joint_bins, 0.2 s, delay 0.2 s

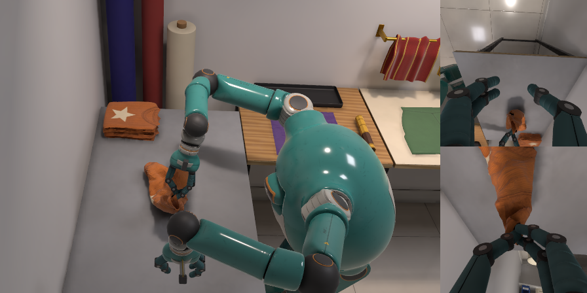R joints 112 47 -65 110 86 -82 -86, 475 24 175, 23 26 -94, -97 12 -20, 0, tips 0 4 143, 12 10 143, -12 7 149. L joints 149 98 -118 102 -57 84 28, 458 347 227, 0 -23 -97, 100 1 0, 46, tips 0 32 146, 12 -31 146, -12 -31 146. Torso joints 408. Base. Camera 484 1099 1290, -9 -76 -65, -100 5 9

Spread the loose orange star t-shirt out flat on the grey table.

124 113 123 115 124 132 125 0 128 128 128 128 128 128 128 128 128 127 128 128 127 127 129 126 94 128 128 128 128 128 128 128 128 128 128 128 128 128
